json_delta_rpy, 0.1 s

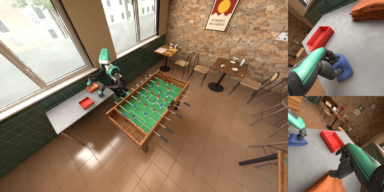R 528 -29 155, 16 14 -98, 75 63 21, 41, tips 15 8 124, 15 85 126, 6 44 74, -10 40 66, -21 39 59. L 452 193 36, 2 -1 -100, -94 34 -2, 28, tips 15 -27 124, 21 -69 125, 4 -70 125, -13 -67 122, -28 -69 110. Base. Camera 635 1816 1436, -41 -53 -74, -74 67 -6

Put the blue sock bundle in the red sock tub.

{"left": {"position": {"x": 0.0, "y": 0.0, "z": 1.2}, "grip": 0.16}}
